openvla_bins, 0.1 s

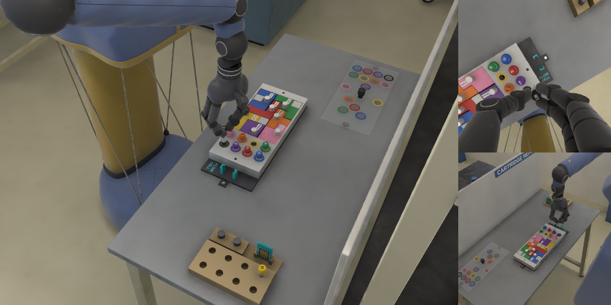R -12 -71 1318, -7 71 70, -89 28 -37, 5, tips 0 -16 176, 15 11 177, -15 13 179. Base. Camera 1916, 1 -68 -74

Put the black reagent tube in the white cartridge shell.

129 128 138 128 128 128 0 128 128 128 128 128 128 128 128 128 128 128 128
